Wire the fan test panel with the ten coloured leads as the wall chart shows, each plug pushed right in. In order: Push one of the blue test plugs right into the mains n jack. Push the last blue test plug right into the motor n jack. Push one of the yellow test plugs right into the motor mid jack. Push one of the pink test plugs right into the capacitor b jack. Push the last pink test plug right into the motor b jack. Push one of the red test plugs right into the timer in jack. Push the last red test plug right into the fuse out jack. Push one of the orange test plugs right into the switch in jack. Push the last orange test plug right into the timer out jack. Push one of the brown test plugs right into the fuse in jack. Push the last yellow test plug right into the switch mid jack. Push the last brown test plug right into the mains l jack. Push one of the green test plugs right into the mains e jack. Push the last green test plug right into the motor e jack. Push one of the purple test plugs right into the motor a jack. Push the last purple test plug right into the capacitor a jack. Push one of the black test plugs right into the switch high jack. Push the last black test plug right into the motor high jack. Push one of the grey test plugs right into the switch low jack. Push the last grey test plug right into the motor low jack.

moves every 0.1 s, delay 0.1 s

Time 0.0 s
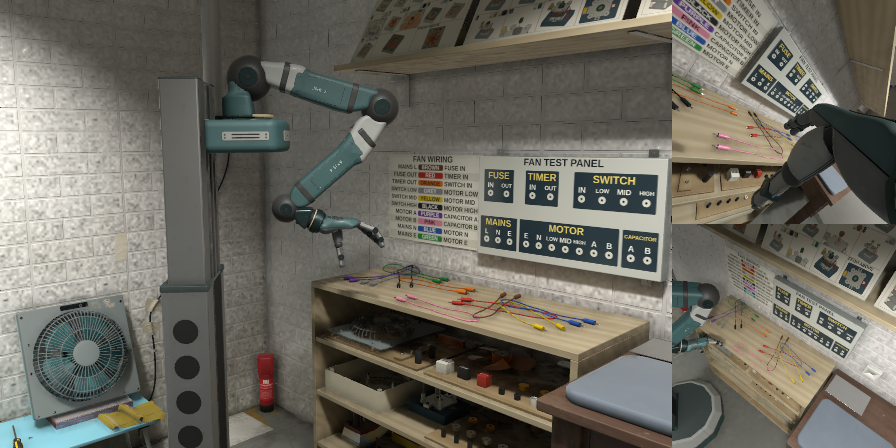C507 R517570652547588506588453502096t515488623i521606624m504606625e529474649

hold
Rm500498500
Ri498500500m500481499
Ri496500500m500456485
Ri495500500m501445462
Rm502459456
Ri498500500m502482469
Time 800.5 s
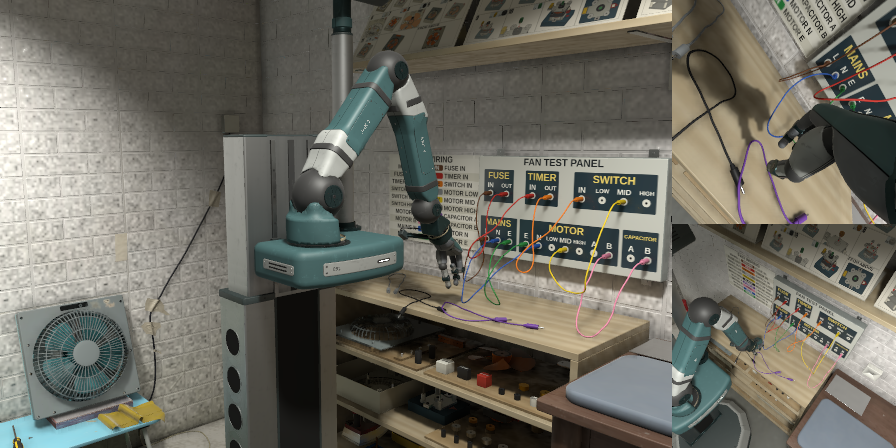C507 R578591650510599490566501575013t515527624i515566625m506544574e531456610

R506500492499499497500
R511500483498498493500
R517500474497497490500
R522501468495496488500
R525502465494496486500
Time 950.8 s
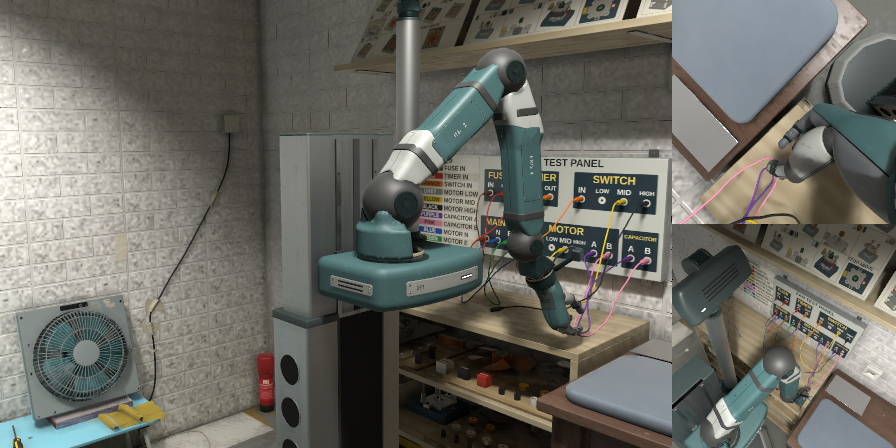C507 R635596578575539553481590460013t515527624i515566625m506544574e582463558

hold
hold
hold
hold
hold
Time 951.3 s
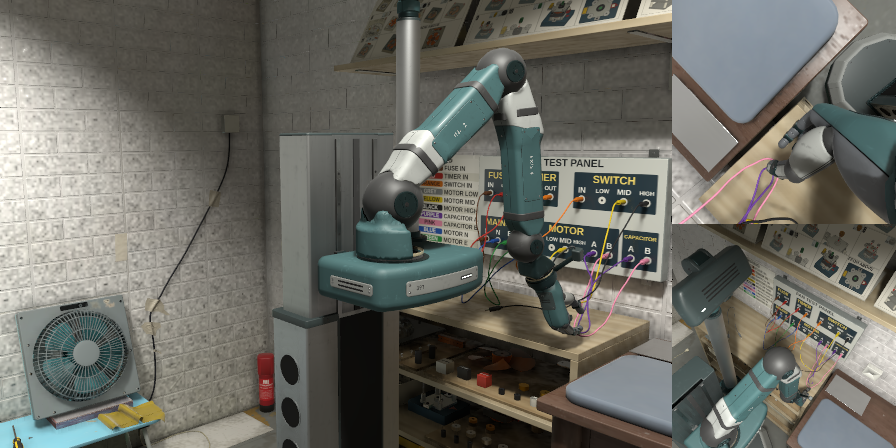C507 R635596578575539553481590460013t515527624i515566625m506544574e582463558

hold
hold
hold
hold
hold
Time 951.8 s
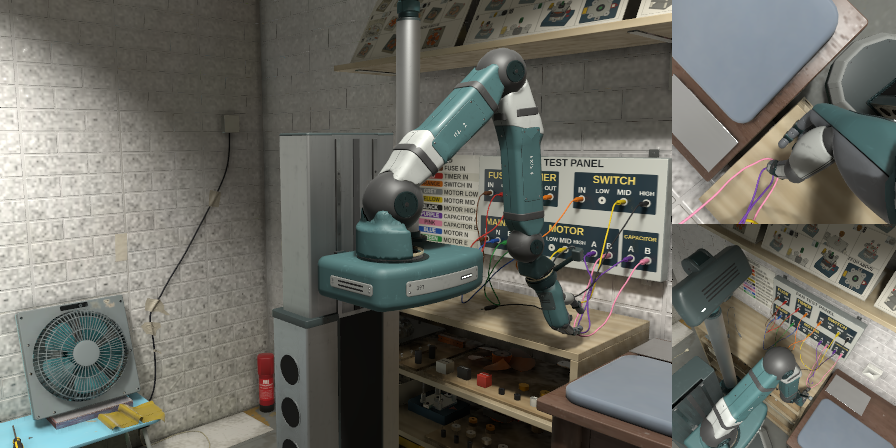C507 R635596578575539553481590460013t515527624i515566625m506544574e582463558

hold
hold
hold
hold
hold
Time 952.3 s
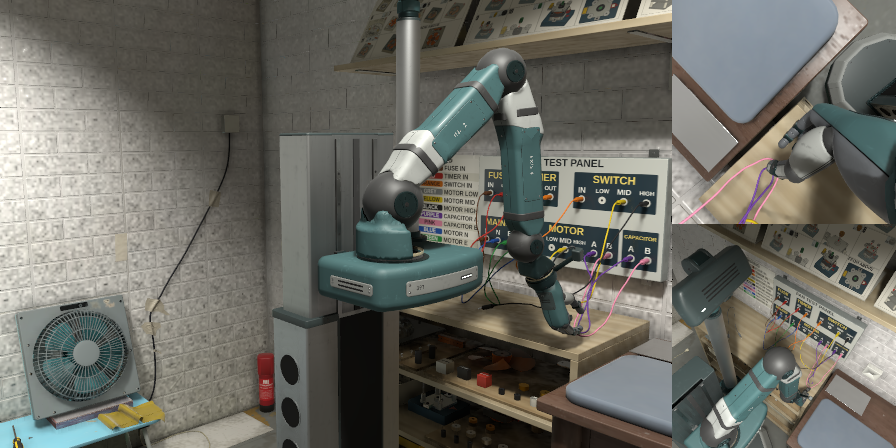C507 R635596578575539553481590460013t515527624i515566625m506544574e582463558

hold
hold
R499495502498496499500
R498490504496492498500
R497485506494488497500
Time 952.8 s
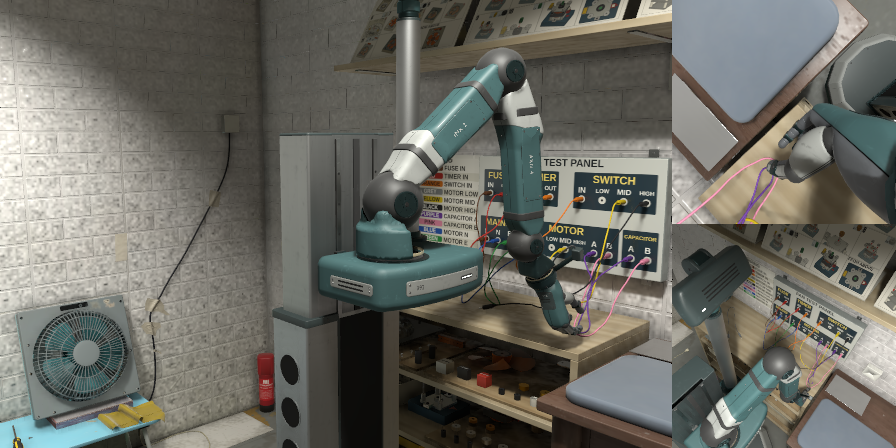C507 R635595578574540554482589459013t515527624i515566625m506544574e582463557

R497482508493485497500
R496481509492484496500
R495482510492483496500
R494485511492483496500
R494489511492483495500
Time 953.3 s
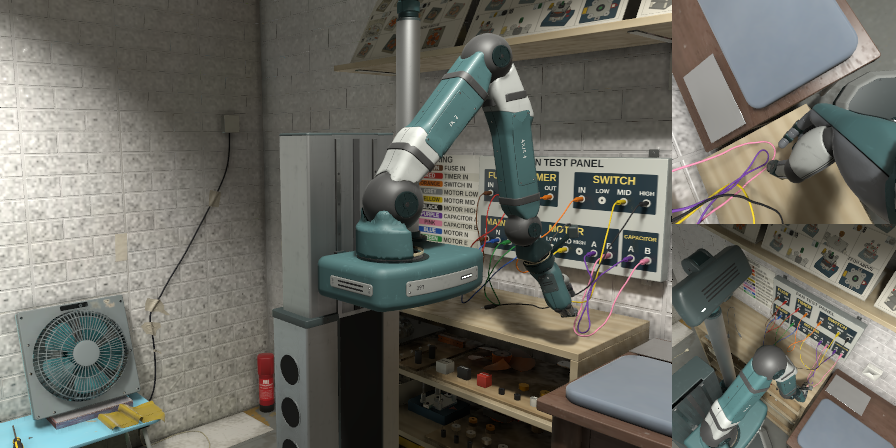C507 R633586583560544567501583445013t515527624i515566625m506544574e574456555

R493492511492483495500
R492494511492483496500
R491496512492484496500
R491497512493483495500
R491498512492483495500
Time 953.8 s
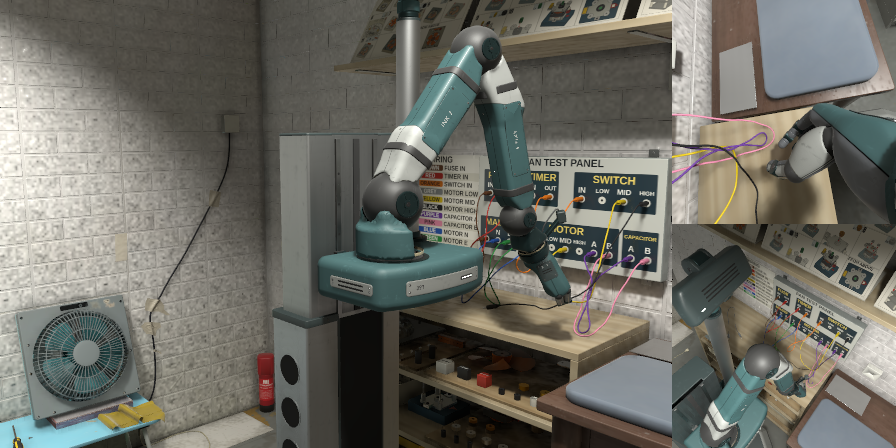C507 R628582589541551576526573437013t515527624i515566625m506544574e569453556

R491499512492483495500
R491499512492483495500
R491498512492483495500
R490498513492483495500
R490499513493483495500
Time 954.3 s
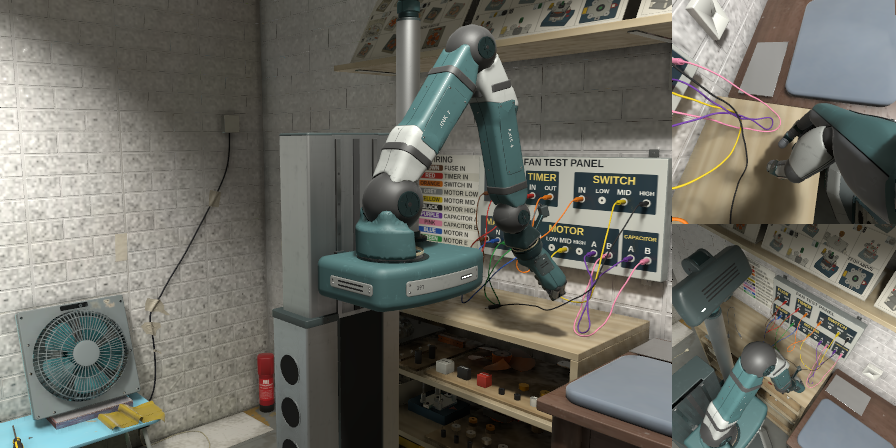C507 R623581595521560578553560440013t515527624i515566625m506544574e567452557

R490499513493483495500
R490498513492483495500
R490498513492483495500
R491498513493483494500
R491499513493483494500
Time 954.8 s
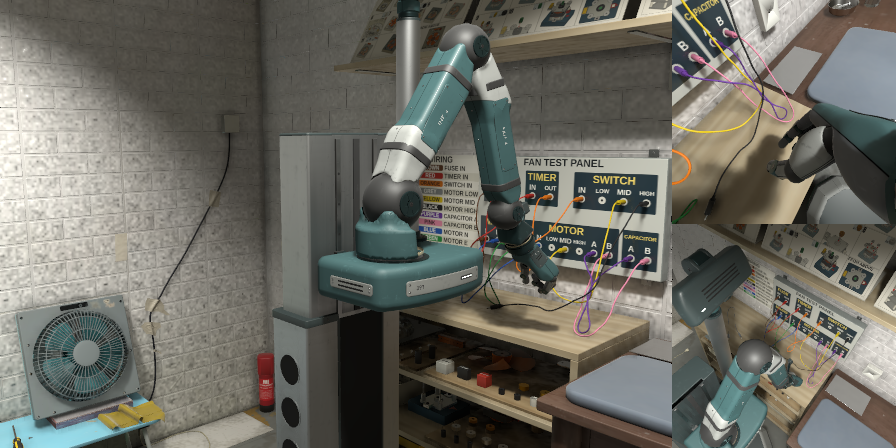C507 R617581601503569572576546453013t515527624i515566625m506544574e564451559

R491499513493483495500
R491500514493483495500
R491501515494483494500
R491503516494483494500
R492504516494483494500
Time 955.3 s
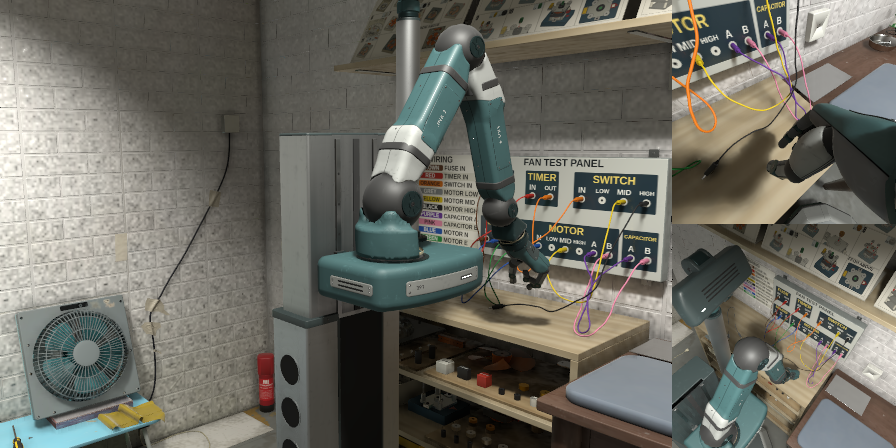C507 R612581608489579561592531475013t515527624i515566625m506544574e563451561

R492505517494483494500
R493505519494483494500
R493507519494483494500
R492508519494483494500
R492508520494483493500
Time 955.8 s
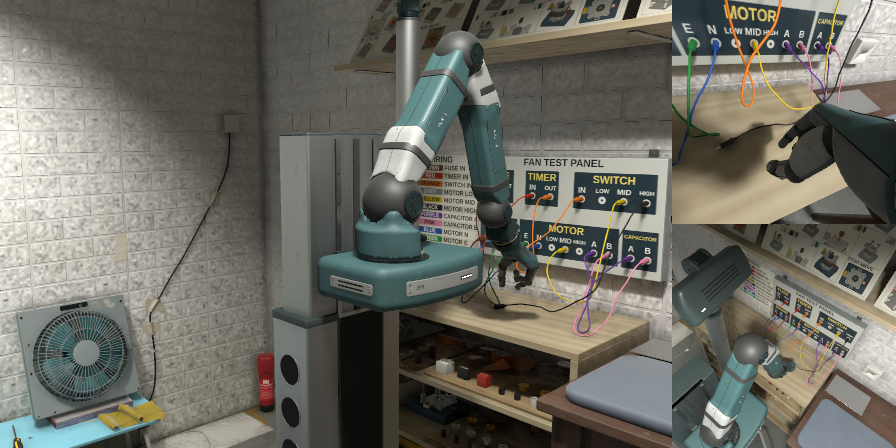C507 R608585617482587545598519503013t515527624i515566625m506544574e563454567

R492507520495483493500
R492507520495483493500
R492508520494483493500
R492508520494483493500
R492508520495483493500
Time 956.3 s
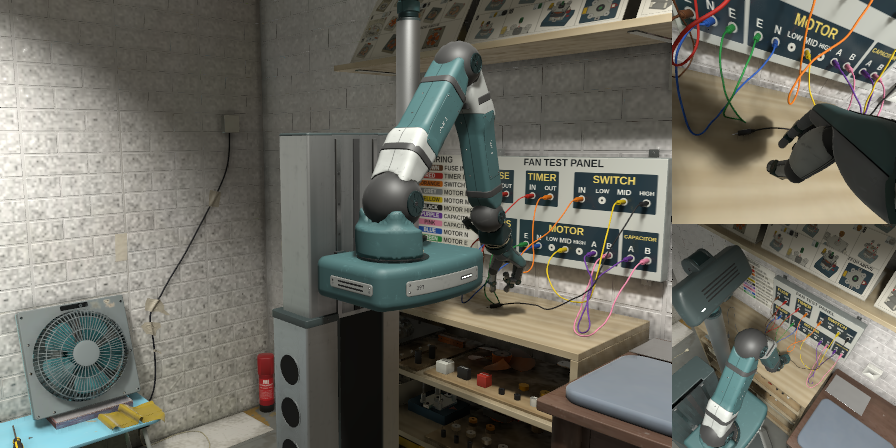C507 R604589627482594529594508533013t515527624i515566625m506544574e564458574

R492508519495484493500
R492507518496485493500
R493506515496487494500
R494504512497490495500
R497502506
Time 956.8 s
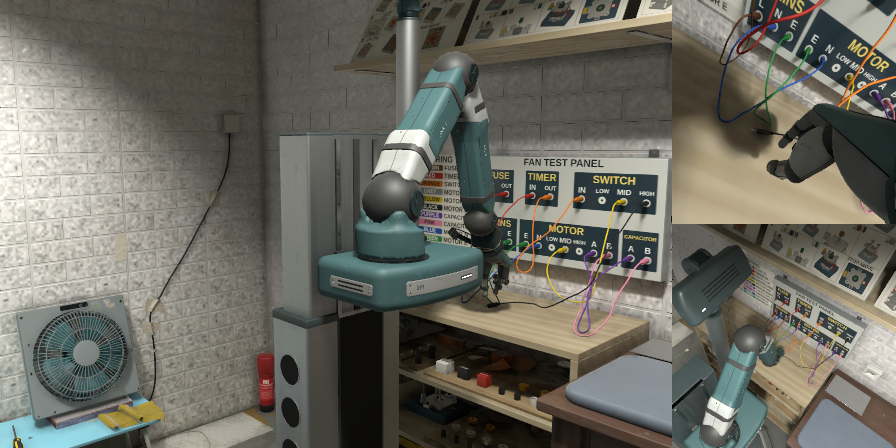C507 R601594636488598515581501558013t515527624i515566625m506544574e564462581

R499501502500499499500
hold
R499500500500500500500
hold
hold
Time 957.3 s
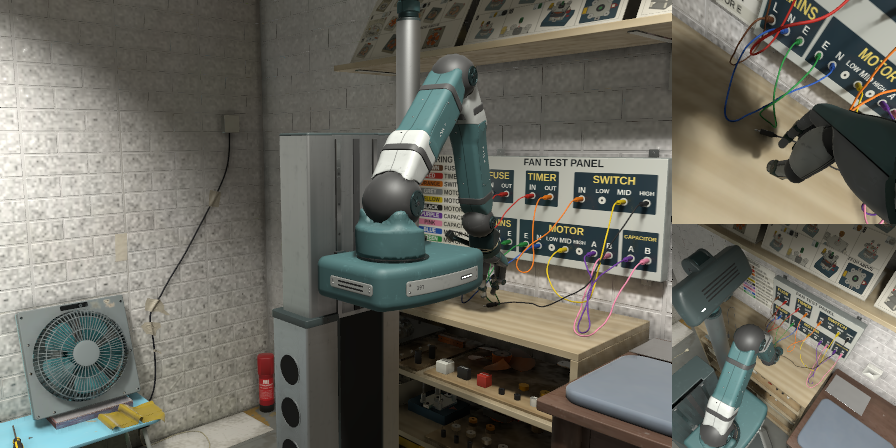C507 R600594637489598514578500562013t515527624i515566625m506544574e563462582

hold
hold
hold
hold
hold
